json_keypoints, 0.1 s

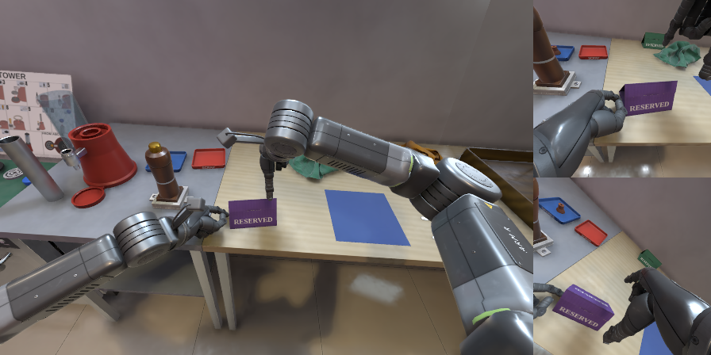R 548 -186 917, 0 0 -100, 97 -23 0, 72, tips 15 -12 123, 15 106 124, 7 44 74, -10 40 66, -21 39 60. L 503 -62 801, -13 -63 -76, -99 10 9, 0, tips 32 -78 94, 23 -107 122, 5 -40 64, -10 -37 58, -22 -37 55. Base. Camera 158 -31 1279, 71 -28 -65, -32 -94 5
{"right": {"points": [548.5, -185.3, 1037.3, 503.8, -175.1, 917.3, 593.0, -196.5, 917.3], "thumb": [15.1, -12.2, 122.7], "index": [15.1, 105.6, 123.7], "middle": [6.5, 43.6, 74.1], "ring": [-9.7, 40.0, 66.0], "little": [-21.1, 39.3, 59.5]}, "left": {"points": [518.7, 13.7, 892.2, 493.2, -61.2, 801.5, 513.0, -63.3, 799.7], "thumb": [32.4, -77.8, 93.9], "index": [23.2, -107.2, 122.4], "middle": [5.5, -40.1, 63.8], "ring": [-9.9, -37.3, 58.5], "little": [-21.7, -37.0, 54.5]}, "base": [0.0, 0.0, 0.000]}

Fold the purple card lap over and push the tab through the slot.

{"right": {"points": [548.5, -184.6, 1037.1, 503.9, -174.6, 917.1, 592.8, -195.8, 917.2], "thumb": [15.1, -11.9, 122.5], "index": [15.1, 105.6, 123.9], "middle": [6.6, 43.6, 74.2], "ring": [-9.8, 40.0, 66.0], "little": [-21.6, 39.3, 59.0]}, "left": {"points": [522.9, 53.6, 912.0, 497.2, -21.4, 821.3, 517.1, -23.4, 819.6], "thumb": [32.2, -78.5, 93.7], "index": [28.2, -109.4, 121.6], "middle": [5.4, -40.0, 63.7], "ring": [-10.2, -37.6, 58.5], "little": [-21.5, -36.9, 54.5]}}
